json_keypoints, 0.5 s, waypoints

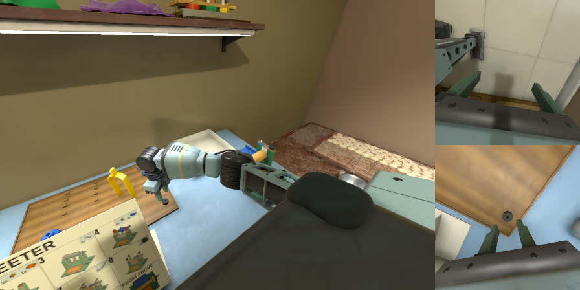R 557 -70 893, -1 0 -100, 70 -71 -1, 39. L 14 324 417, -1 0 -100, 2 100 -1, 110. Base. Camera 102 -49 1446, 67 -46 -59, -57 -82 0
{"right": {"points": [558.4, -70.4, 1013.2, 536.3, -49.6, 893.4, 577.5, -91.3, 892.9]}, "left": {"points": [15.0, 324.4, 536.9, 15.0, 388.8, 416.6, 12.7, 258.8, 417.3]}, "base": [0.0, 0.0, 0.000]}

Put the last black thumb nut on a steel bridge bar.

{"right": {"points": [560.5, -65.1, 998.3, 538.3, -44.8, 878.5, 580.0, -86.0, 878.2]}, "left": {"points": [14.9, 324.0, 537.1, 14.9, 388.5, 416.8, 12.7, 258.5, 417.4]}}
